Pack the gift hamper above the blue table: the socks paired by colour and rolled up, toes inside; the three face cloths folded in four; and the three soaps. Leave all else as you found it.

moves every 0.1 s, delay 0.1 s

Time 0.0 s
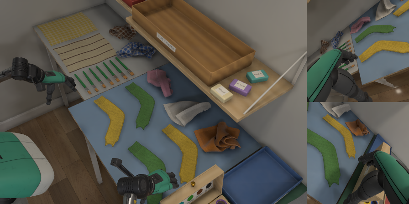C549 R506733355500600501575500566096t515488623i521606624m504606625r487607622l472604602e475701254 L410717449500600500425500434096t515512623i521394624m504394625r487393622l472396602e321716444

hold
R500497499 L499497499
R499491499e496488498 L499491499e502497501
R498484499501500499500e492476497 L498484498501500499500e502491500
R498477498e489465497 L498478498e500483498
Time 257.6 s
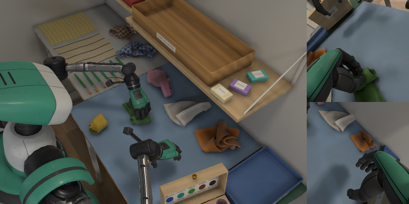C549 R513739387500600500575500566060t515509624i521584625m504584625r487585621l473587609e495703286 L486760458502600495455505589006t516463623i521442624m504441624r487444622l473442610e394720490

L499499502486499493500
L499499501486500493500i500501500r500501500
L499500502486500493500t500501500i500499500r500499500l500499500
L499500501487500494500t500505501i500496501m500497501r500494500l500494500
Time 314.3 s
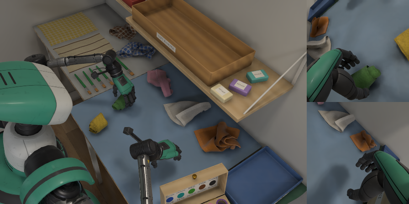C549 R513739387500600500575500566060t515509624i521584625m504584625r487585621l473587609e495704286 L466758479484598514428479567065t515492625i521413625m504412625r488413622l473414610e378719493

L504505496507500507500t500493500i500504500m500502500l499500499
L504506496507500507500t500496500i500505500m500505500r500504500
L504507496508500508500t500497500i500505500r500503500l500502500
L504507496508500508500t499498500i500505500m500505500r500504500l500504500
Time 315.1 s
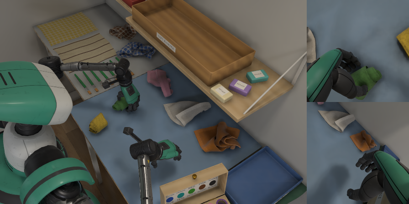C549 R513739387500600500575500566060t515509624i521584625m504584625r487585621l473587609e495704286 L468763478465588531435453560050t515485625i521421625m504419626r488423622l473421609e390720491

L498500501503500503500t500496500i500505500m500505500l500503500
L498500501504500504500i500505500m500505500r500505500l500504500
L498501501504500504500t500495500i500504500m500505500l500503500
L498501502505500505500t500498500i500501500m500501500r500505500l500505500
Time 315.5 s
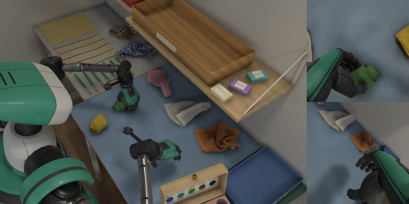C549 R513739387500600500575500566060t515509624i521584625m504584625r487585621l473587609e495704286 L467764478461585536438447558040t515481625i521427625m504425626r488427622l473425609e392720491

L498501502505500505500t500493499i500503500m500502500r500504500l500505500
L499501501506500506500t500492498i500504499m500502499r500504500l500505500
L499501501507500507500i500504499m500503499r500503500
L498502502507500507500t500495499i500504499r500503500l500503500
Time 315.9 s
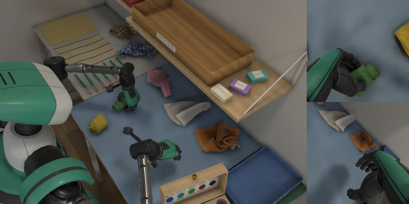C549 R513739387500600500575500566060t515509624i521584625m504584625r487585621l473587609e495704286 L467764479454578542442438553029t515474623i521431625m504429625r488432622l472430609e397719489

L498502502504500505500i500502500
Li500502500m500500501
Lt500498500r500501500l500501500
Lt500497500i500502500m500500501r500501500l500501500
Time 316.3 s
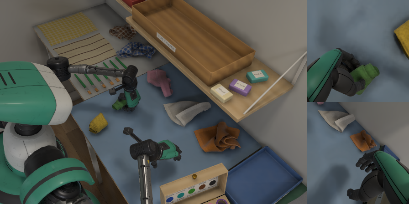C549 R513739387500600500575500566060t515509624i521584625m504584625r487585621l473587609e495704286 L466764479450574546446433550024t515471623i521433625m504432624r488435622l472433609e399719489

Li500502500r500502500l500502500
Lt500497500i500503500m500501500r500502500
Lt500497500r500502500l500502500
Lt500496499m500501500r500502500l500502500
Li500503499m500501500r500502500l500502500
Lr500502500
Li500503500
hold
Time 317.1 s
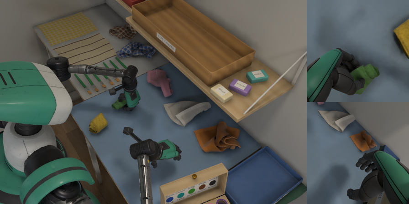C549 R513739387500600500575500566060t515509624i521584625m504584625r487585621l473587609e495704286 L466764480450574546446432550018t515469623i521437625m504435624r488439622l472438609e398719489

hold
Lt501496499m500501500r500501500l500501500
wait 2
Li500503499
L500499500
L500497500e501495501
L500494500
L500491500
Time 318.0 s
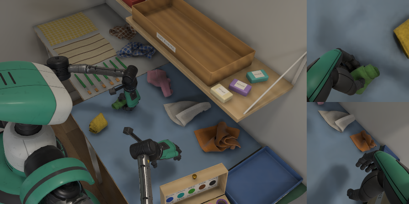C549 R513739387500600500575500566060t515509624i521584625m504584625r487585621l473587609e495703286 L466763480450573546446432550018t515469623i521437625m504436624r488440622l472438609e399718489

L500488499
L500485499
L500482500
L500480500
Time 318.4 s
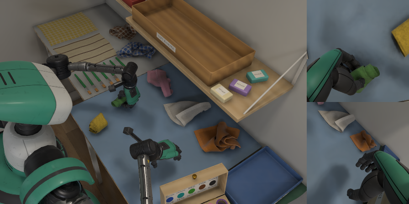C549 R513739387500600500575500566060t515509624i521584625m504584625r487585621l473587609e495703286 L466757480450574546446432550018t515469623i521437625m504436624r488440622l472438609e399716490

L500478500e503484503
L500475500e501477505
L500472500e502474504
L499470500e502472504
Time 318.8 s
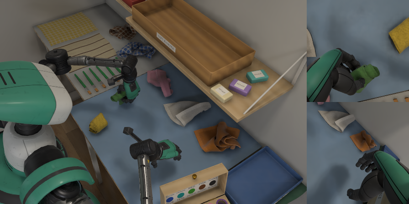C549 R513739387500600500575500566060t515509624i521584625m504584625r487585621l473587609e495703286 L466747479450574546446432550018t515469623i521437625m504436624r488440622l472438609e400707491

L499471501e502472503
L500477500500500501500e502477501
L500484500e501483500
hold
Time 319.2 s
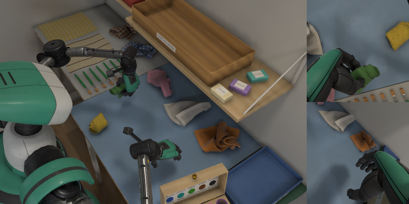C549 R513739387500600500575500566060t515509624i521584625m504584625r487585621l473587609e495703286 L466737479450573546447432550018t515469623i521437625m504436624r488440622l472438609e400699492

hold
L500500500
hold
hold
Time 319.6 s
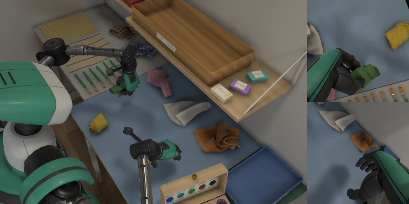C549 R513739387500600500575500566060t515509624i521584625m504584625r487585621l473587609e495703286 L466737480450573546447432550018t515469623i521437625m504436624r488440622l472438609e400697492

hold
hold
hold
R500499500 L500498500
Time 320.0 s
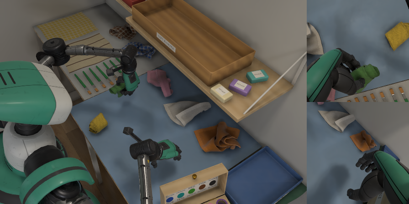C549 R513739387500600500575500566060t515509624i521584625m504584625r487585621l473587609e495703286 L466737479450573546447432550018t515469623i521437625m504436624r488440622l472438609e400697492

R500495500e499498500 L500494500501500499500e500499499
R499489500e498494500 L500489499e500497497
R499485499e497490500 L499485499e500492495
R499482499500500499500e497486500 L499482499e499488494
